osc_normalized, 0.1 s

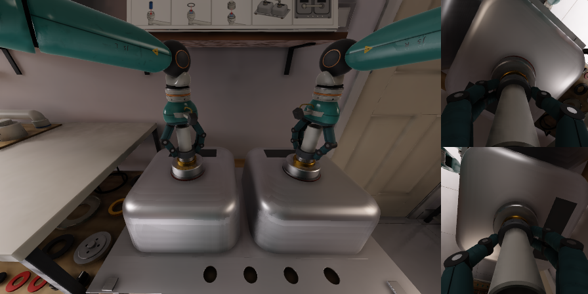R 578 -264 41, 0 -1 -100, 95 32 0, 49, tips 0 -33 145, 12 33 146, -12 33 146. L 580 106 39, 0 1 -100, -53 85 1, 49, tips 0 33 145, 12 -31 146, -12 -34 147. Base. Head 0 30. Camera 198 0 268, 87 0 -50, 0 -100 0

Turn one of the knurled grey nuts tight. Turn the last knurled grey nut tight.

[0.000, 0.000, 0.000, 0.001, 0.000, -0.326, 0.46, 0.000, 0.000, 0.000, 0.000, 0.000, 0.000, 0.000, 0.000, 0.000, -0.001, -0.004, -0.001, 0.000, 0.001, -0.329, 0.47, 0.000, 0.000, 0.000, 0.000, 0.000, 0.000, 0.000, 0.009, -0.001, 0.000, 0.000, 0.000, 0.000, 0.000]
